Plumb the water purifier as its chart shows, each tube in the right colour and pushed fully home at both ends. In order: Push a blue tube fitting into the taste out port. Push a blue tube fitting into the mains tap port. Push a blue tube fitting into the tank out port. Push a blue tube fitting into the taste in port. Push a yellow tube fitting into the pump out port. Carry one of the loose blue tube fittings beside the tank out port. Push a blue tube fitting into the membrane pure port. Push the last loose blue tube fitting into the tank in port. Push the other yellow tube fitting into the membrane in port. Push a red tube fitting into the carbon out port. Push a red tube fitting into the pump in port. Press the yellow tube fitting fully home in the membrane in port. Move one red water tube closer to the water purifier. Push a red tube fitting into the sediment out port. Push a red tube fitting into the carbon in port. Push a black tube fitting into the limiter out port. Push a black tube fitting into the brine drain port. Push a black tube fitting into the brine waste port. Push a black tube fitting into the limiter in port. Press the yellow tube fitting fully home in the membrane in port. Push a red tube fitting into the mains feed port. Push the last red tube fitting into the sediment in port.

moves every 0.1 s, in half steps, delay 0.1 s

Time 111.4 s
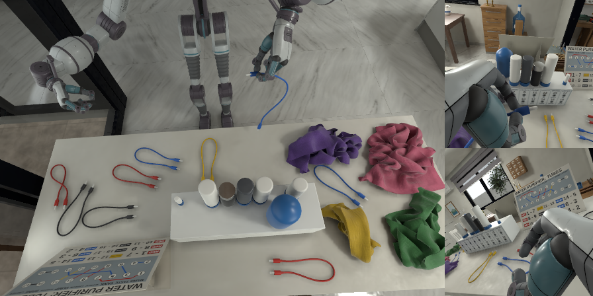C564 R351695401590543496505482402012t524535633i526581635m508554593e344699530 L520647386445582483469500595000t524450633i526422635m509444579e632616493

L501510484503462495500e476524442
L501510484504462493500
L501508484503464495500
L500510486503466495500
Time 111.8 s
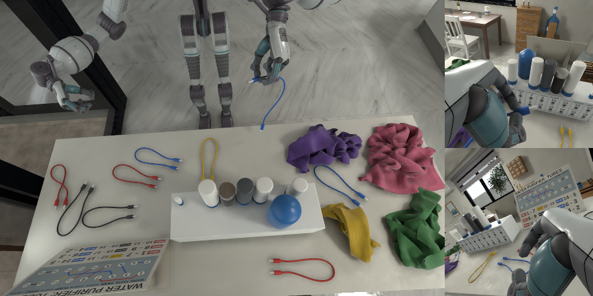C564 R351695401590544496505482402012t524535633i526581635m508554593e344698530 L521648382454583470445500583000t524450633i526422635m509444579e628621483

L500510488503470495500
L499510490503474495500
L499508490503478495500
L501506491502480497500
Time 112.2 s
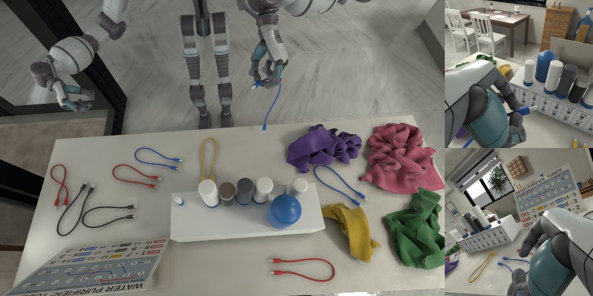C564 R351695401590543497505483402012t524535633i526581635m508554593e344698530 L521650379463584462428500569000t524450633i526422635m509444579e622627472

L500506493502484497500
L499506494502488497500
L496510495501490498500t503481488i504519489
L493518493501490498500t502485491i503516492m500499499e485508479
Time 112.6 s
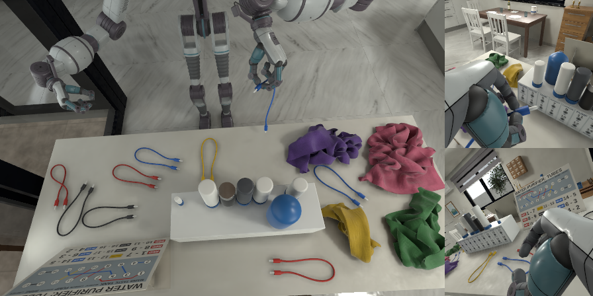C564 R351695401590543496505483402012t524535633i526581635m508554593e344698530 L521651378469585459420500560000t524450633i526422635m509444579e617630466

L487528491500488500500t502489494i502512494m500499498e480516473
L484532488500486500500t501491495i500510495
L480544487501482498500t502491495
L478546483501478498500t502490494m500501501
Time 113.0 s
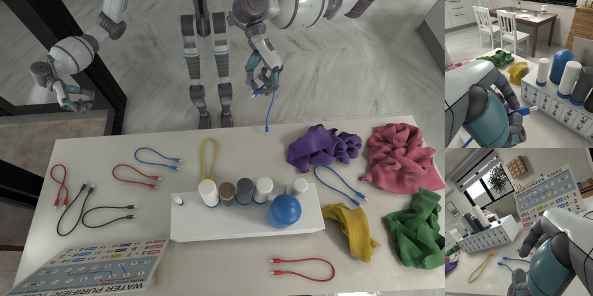C564 R351695402590543497505483402012t524535633i526581635m508554593e344699530 L519657375473585456414500552000t524450633i526422635m509443577e611635458

L474558478500474500500t502489494i502512494
L470566473500472500500t502487492i503514493e436548452
L466572471501470498500t503485491i503515492e430550450
L464574467501468498500t503482489i503518490e431526441
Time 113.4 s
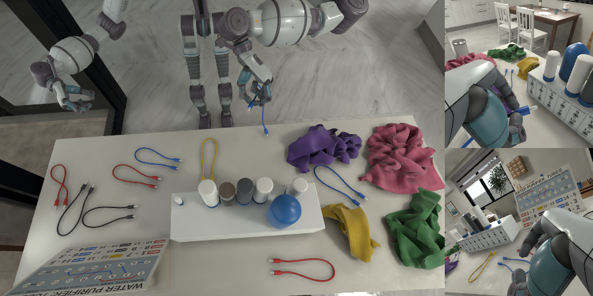C564 R351695401590544496505482402012t524535633i526581635m508554593e344698530 L513670370482586452406500535000t524450633i527422635m509444578e598646449

L463578462500466500500t504480488i504520489e435480427
L464574453500466500500t503480487i504520488e434452417
L465574447501466498500e425462424
L466578442503468499500e417492437
